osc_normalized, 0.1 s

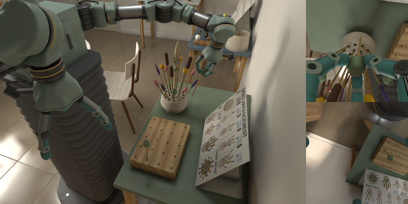R 431 -282 498, 0 0 -100, 0 100 0, 142, tips 0 -82 147, 71 41 147, -71 41 147. L 576 397 287, -24 4 -97, 69 -70 -20, 24, tips 0 20 147, 18 -10 147, -17 -10 147. Base. Camera 761 -485 862, -36 66 -66, 89 45 -4

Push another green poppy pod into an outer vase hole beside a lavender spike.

[0.000, 0.000, 0.000, 0.000, 0.000, 0.000, -1.00, 0.000, 0.000, 0.000, 0.000, 0.000, 0.000, 0.000, 0.000, 0.000, -0.039, 0.007, -0.038, 0.011, 0.018, 0.045, 0.87, 0.000, 0.000, 0.000, 0.000, 0.000, 0.000, 0.000, 0.000, 0.000, 0.000, 0.000, 0.000]
